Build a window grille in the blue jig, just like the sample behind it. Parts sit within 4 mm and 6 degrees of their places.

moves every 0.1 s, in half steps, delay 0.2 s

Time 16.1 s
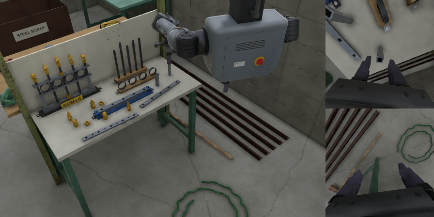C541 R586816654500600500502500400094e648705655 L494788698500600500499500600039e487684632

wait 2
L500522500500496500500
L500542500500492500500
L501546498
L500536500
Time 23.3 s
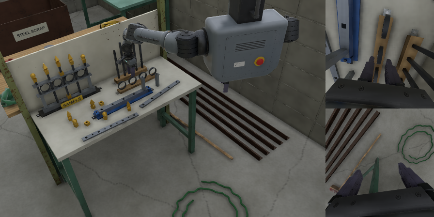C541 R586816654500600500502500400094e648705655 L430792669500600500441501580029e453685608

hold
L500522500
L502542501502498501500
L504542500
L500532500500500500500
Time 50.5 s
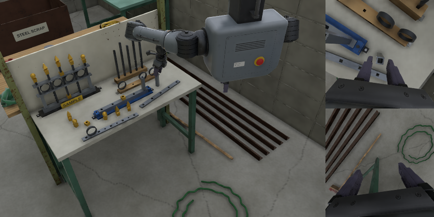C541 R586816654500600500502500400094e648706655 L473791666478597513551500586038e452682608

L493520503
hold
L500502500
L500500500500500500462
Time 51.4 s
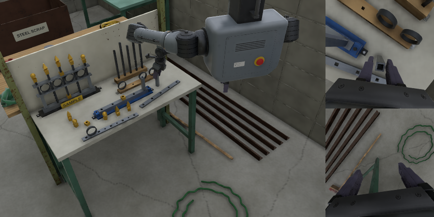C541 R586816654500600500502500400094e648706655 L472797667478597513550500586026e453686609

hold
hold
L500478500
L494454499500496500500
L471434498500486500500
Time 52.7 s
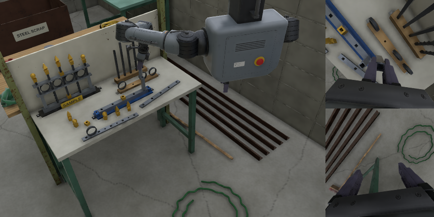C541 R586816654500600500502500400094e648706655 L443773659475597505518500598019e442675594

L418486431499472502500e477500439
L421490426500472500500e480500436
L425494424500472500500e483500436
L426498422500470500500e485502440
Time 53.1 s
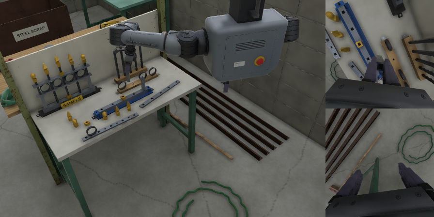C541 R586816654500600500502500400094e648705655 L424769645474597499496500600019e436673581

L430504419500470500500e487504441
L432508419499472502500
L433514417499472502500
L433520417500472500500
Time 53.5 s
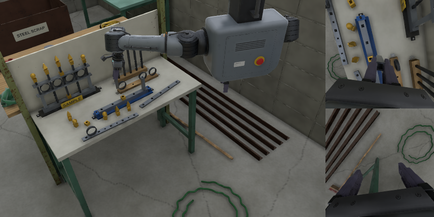C541 R586816654500600500502500400094e648705655 L408770627475597493474500597019e432673567

L435524418500472500500
L440534419500472500500
L446542427500472500500
L462544447499478502500
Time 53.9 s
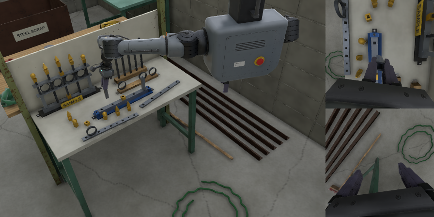C541 R586816654500600500502500400094e648705655 L393775609478597488453500588019e431675557

L478540470499484502500
L491524488
hold
L499498502502500501500
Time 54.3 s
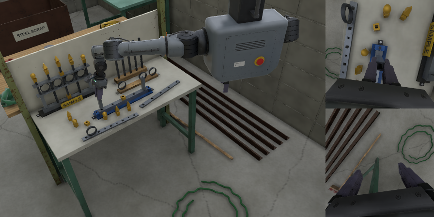C541 R586816654500600500502500400094e648705655 L385784599479597484440500580019e431678556

L499498502
hold
L500500500
L500506500
L502512501
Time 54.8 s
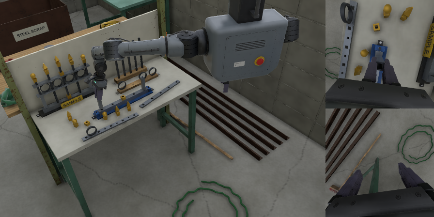C541 R586816654500600500502500400094e648705655 L385784599479597485440500580019e431678555

L502514501
L499512502
hold
L500502500500500500500
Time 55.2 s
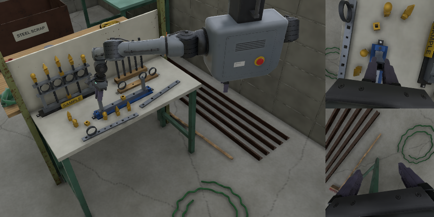C541 R586816654500600500502500400094e648705655 L386787599479597485440500580019e431679557

hold
hold
L501504498500500500516
hold
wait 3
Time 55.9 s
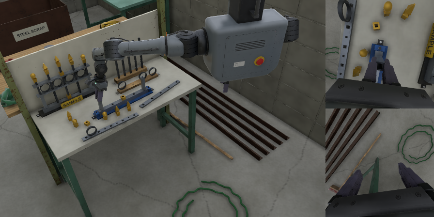C541 R586816654500600500502500400094e648705655 L385787599479597485440500580019e431679557

hold
hold
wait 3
L506474506
L515450514500500500495
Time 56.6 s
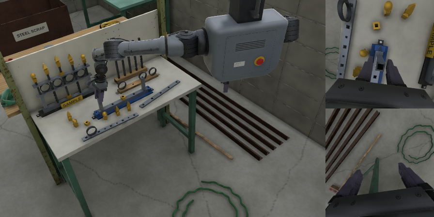C541 R586816654500600500502500400094e648705655 L385788599479597485440500580035e432679557

L532442531
L549444551
L560456567502500497500e497484528
L565472575503500495500
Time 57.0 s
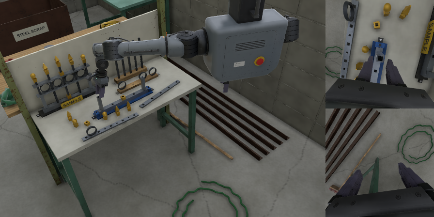C541 R586816654500600500502500400094e648705655 L389779602479597485440500580035e431677555

L563482581504500493500
L562488583504500493500
L560494586505500491500
L559498588505500491500
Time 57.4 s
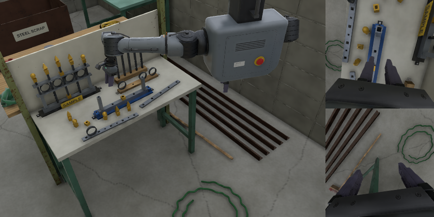C541 R586816654500600500502500400094e648705655 L403771618482598487440499580030e432674563

L557502587504500493500
L556506588504500493500
L556512588504500493500
L556514588507500493500e528506573
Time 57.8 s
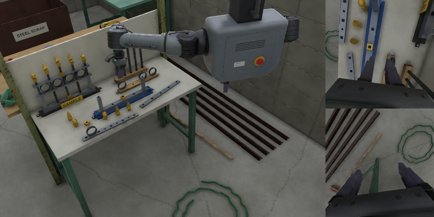C541 R586816654500600500502500400094e648705655 L417771637487599491440500580030e435675577

L557522587507500493500e533508572
L556526586506500494500
L555532583506500494500
L554538580507500493500
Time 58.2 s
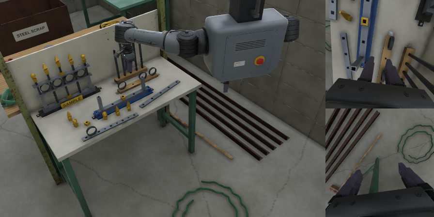C541 R586816654500600500502500400094e647705655 L429774657493600494440500580030e442676594

L552546576505500491500
L547552569504500493500
L535552550
L518546528503500499500
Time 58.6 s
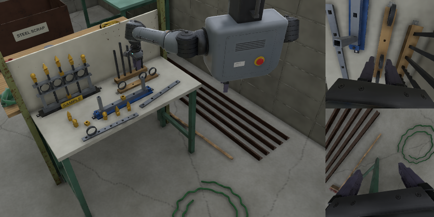C541 R586816654500600500502500400094e647705655 L443784676499600498440501580030e457686613

L505526510
hold
hold
hold
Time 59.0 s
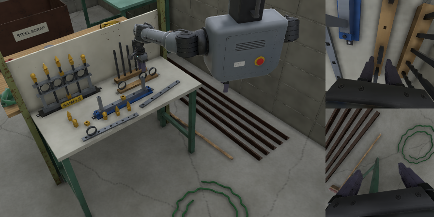C541 R586816654500600500502500400094e648705655 L447792681500600500440500580030e463690617

hold
hold
L500522500
L502542501
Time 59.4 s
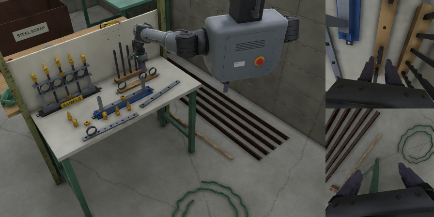C541 R586816654500600500502500400094e648705655 L447792682500600500440500580030e463690617

L503544499
L502532501
L497516501
hold
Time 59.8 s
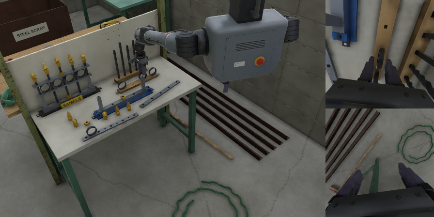C541 R586816654500600500502500400094e648705655 L447800682500600500440500580030e467695619

hold
L500500500500500500470
hold
hold
hold
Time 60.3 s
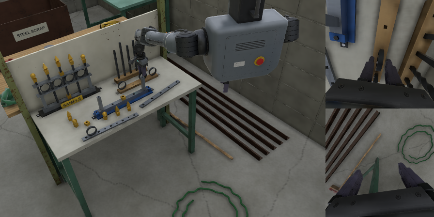C541 R586816654500600500502500400094e648705655 L447801682500600500440500580030e469697620

hold
hold
hold
hold
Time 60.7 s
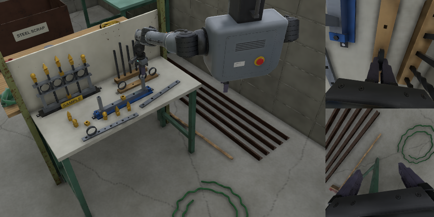C541 R586816654500600500502500400094e648705655 L447801682500600500440500580011e469697620

L500482500
L499460497
L496442491
L491434480
L479430457e429444443
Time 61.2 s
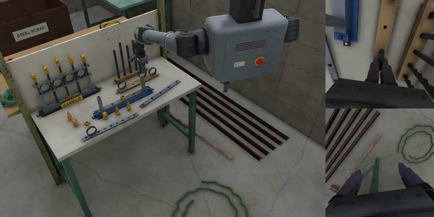C541 R586816654500600500502500400094e648705655 L447795681500600500440500580011e466694618

L471432433
L463446414
L462458409
L461468406
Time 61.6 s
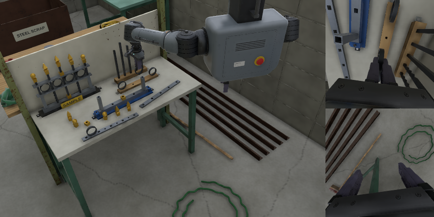C541 R586816655500600500502500400094e648705655 L442780670500600500440500580011e450682606

L460474405500502500500
L459484402
L458490399498502499500
L458494399
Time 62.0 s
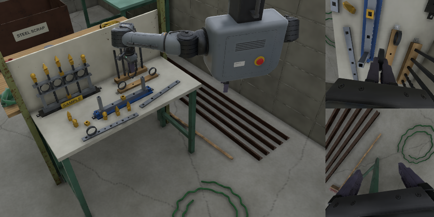C541 R586816654500600500502500400094e648705655 L432773649500600501441499581011e437677584

L457498401
L457504401500502500500
L459508402
L459510402
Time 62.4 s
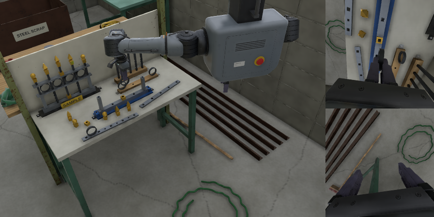C541 R586816654500600500502500400094e648705655 L423773627500600500441500581011e432676562

L459512402
L459516402500502500500
L460518401
L460522401e516502435
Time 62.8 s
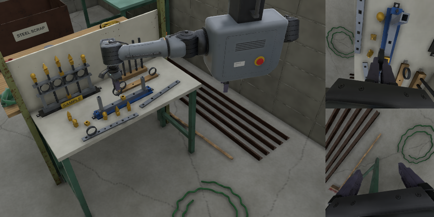C541 R586816654500600500502500400094e648705655 L413775605500600500442500582011e432676543

L461524403e518506440
L461530406500502500500
L461536406
L464546410
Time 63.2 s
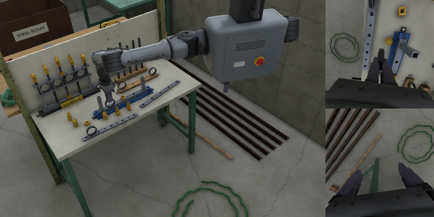C541 R586816654500600500502500400094e648705655 L404780583500600500443500582011e435676528

L468552422
L479554447
L489548472
L495528490499502502500
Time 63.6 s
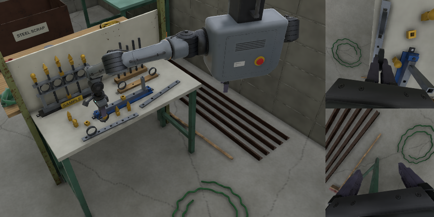C541 R586816654500600500502500400094e648705655 L396791565501600500443500582011e437675523

hold
L498500499500500500500
L500500500
hold
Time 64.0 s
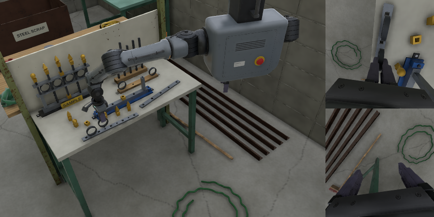C541 R586816654500600500502500400094e648705655 L395797563500600500444500583011e436676526

hold
hold
L502508501
L503516502
L502518504
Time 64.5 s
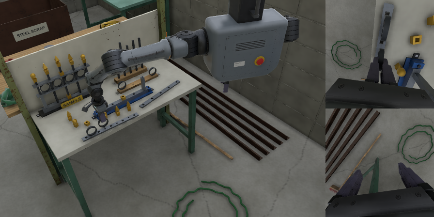C541 R586816654500600500502500400094e648705655 L395797563500600500444500583011e436676526

L500518500
L500516500
L502514501
L500508500
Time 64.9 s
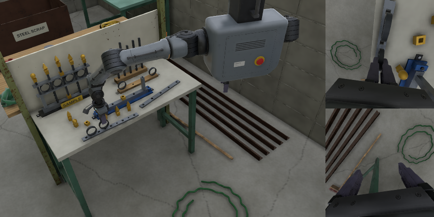C541 R586816654500600500502500400094e647705655 L396801563500600500444500583011e435677529

hold
hold
L502502501500500500515
hold
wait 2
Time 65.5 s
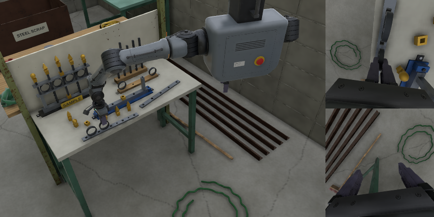C541 R586816654500600500502500400094e648705655 L396802563500600500444500583011e434677530

hold
L498500499
hold
hold
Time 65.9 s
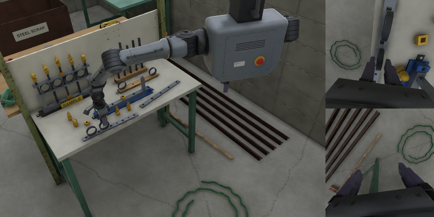C541 R586816654500600500502500400094e648705655 L396803563500600500444500583026e434677530

hold
hold
R516486505 L502472501
R534470509500500500460 L506444506
R550456514500500500460 L522430521
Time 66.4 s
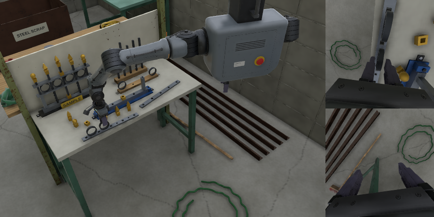C541 R586816654500600500502500400094e648705655 L396803563500600500444500583026e434677530

R560448518500500500460 L540426538
R565442521 L554434554
R566442519500500500460 L564446565
R566444519498500499460e566452489 L571460572
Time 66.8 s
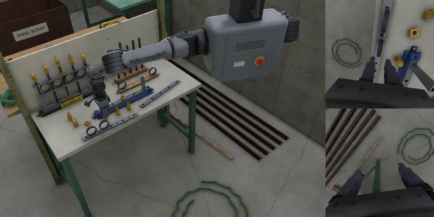C541 R596807657500600500502500400087e659699655 L401788567500600500444500583026e437674521

R561446519498500499472e560454485 L573470573
R548456513e549464485 L573480575
R533470508500500500500 L573488575
R516486505 L573492575
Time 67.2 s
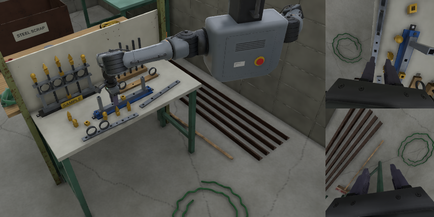C541 R611794661500600500502500400054e674689652 L416778582500600500444500583026e437674522

L572494577
L572494577
L570494573
L557496561
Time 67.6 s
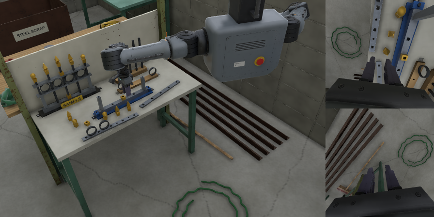C541 R615790662500600500502500400030e679686650 L432776599500600500444500583026e433675533

L541498544
L521498522
hold
hold
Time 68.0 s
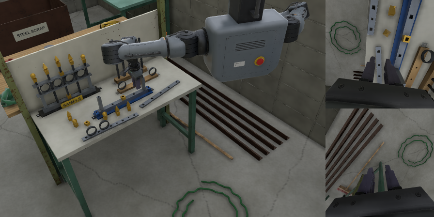C541 R615790662500600500502500400030e678686650 L445775612500600500444500583026e431677547

hold
hold
B500500504
B500500510
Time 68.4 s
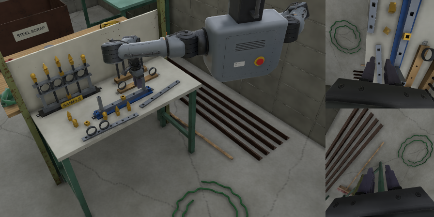C541 R615790662500600500502500400030e678686650 L446775613500600500444500583026e431677548

B500500518
R500500500 B500500525
B500500532
B500500538
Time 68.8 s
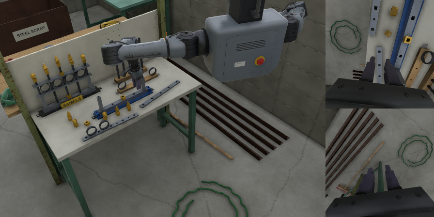C541 R612790663500600500505500400030e675686653 L445775609500600500442500581026e432677543

B500500544
B500500550
B500500556
B500500561
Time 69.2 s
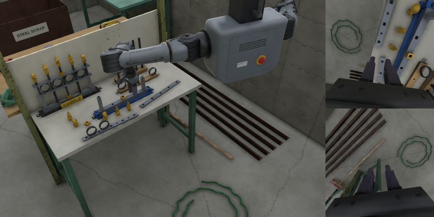C541 R599790667500600500517500401030e664686664 L439775593500600500433500574026e434677527

B500500566
B500500570
B499500573
B499500576
